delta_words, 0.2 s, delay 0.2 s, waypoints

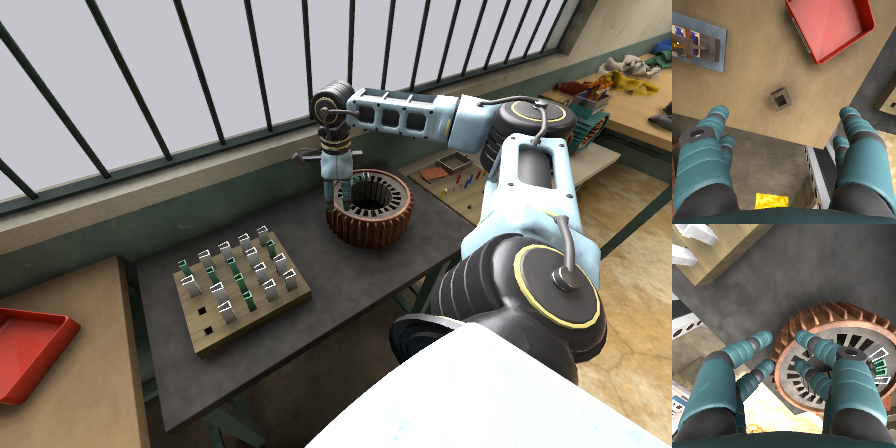R 6 436 490, 4 100 -6, -1 6 100, 23, tips 19 -20 131, 19 19 131, -19 20 131, -19 -19 131. L -539 304 -2, 0 100 0, 66 0 75, 112, tips 19 66 131, 19 -66 131, -19 -66 131, -19 66 131. Base. Head -49 46. Camera 591, 0 72 69, 100 0 0

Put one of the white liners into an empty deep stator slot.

R left 100 up 1 near 70 tipaway 2 cw 47 tipright 2 open 1t500500500i500500500m500499500r500500500 L right 0 tipaway 0 B500500500 E501500
